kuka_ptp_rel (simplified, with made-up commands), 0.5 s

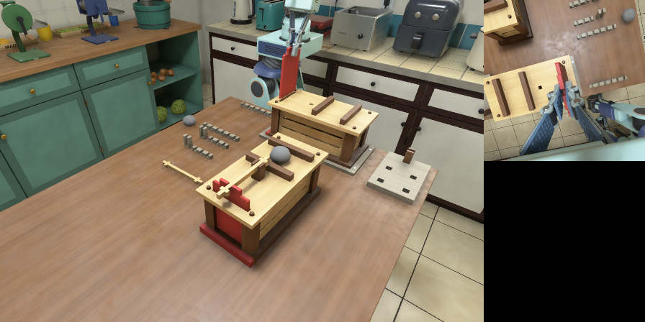R joints 34 11 -26 108 -3 50 32, 263 -417 318, 0 -23 -97, -100 -1 0, 7. Torso joints 393. Base. Camera 787 -1334 625, -50 62 -60, 78 63 0

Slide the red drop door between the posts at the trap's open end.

PTP_REL {A1 0.35, A2 0.94, A3 0.02, A4 1.13, A5 0.51, A6 -2.03, A7 -0.44}
GRIP(0.0)
